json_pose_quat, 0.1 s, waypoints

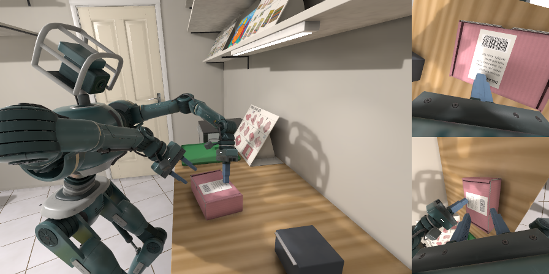R 426 -77 161, 56 36 -74, -56 -50 -66, 45. L 552 16 90, -1 -38 -92, -44 83 -34, 0. Base. Camera 591 -708 500, -14 94 -30, 99 14 -5
{"right": {"position": [0.426, -0.077, 0.161], "rotation": [0.304, -0.845, 0.397, -0.188], "gripper": 0.045}, "left": {"position": [0.552, 0.016, 0.090], "rotation": [0.050, 0.218, -0.957, 0.187], "gripper": 0.000}, "base": [0.000, 0.000, 0.000]}

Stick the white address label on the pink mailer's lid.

{"right": {"position": [0.442, -0.104, 0.169], "rotation": [0.278, -0.897, 0.298, -0.172]}, "left": {"position": [0.528, 0.005, 0.093], "rotation": [0.051, 0.218, -0.956, 0.190]}}
